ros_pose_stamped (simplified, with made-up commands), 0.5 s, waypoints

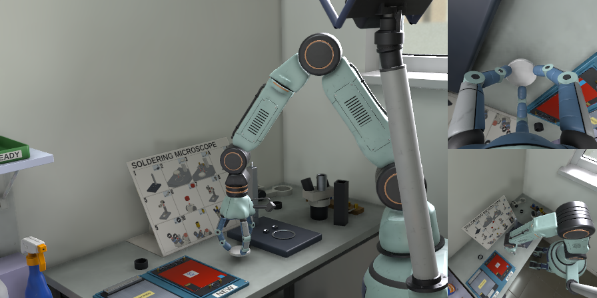R 376 62 41, 0 0 -100, 29 96 0, 42, tips 0 -29 146, 25 15 146, -25 14 146. Base. Camera -147 1405 673, 37 -90 -24, -93 -37 -4
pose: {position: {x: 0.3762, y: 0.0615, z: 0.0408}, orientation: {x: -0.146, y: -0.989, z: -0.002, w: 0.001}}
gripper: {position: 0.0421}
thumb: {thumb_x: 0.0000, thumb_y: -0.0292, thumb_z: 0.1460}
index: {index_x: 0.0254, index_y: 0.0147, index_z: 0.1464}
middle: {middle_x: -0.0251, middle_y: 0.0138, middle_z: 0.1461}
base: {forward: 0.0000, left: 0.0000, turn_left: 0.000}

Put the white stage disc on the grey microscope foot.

pose: {position: {x: 0.3176, y: -0.0444, z: 0.0716}, orientation: {x: -0.189, y: -0.982, z: 0.001, w: 0.004}}
gripper: {position: 0.0273}
thumb: {thumb_x: 0.0000, thumb_y: -0.0172, thumb_z: 0.1420}
index: {index_x: 0.0086, index_y: 0.0057, index_z: 0.1393}
middle: {middle_x: -0.0089, middle_y: 0.0050, middle_z: 0.1391}
base: {forward: -0.0001, left: 0.0001, turn_left: 0.000}
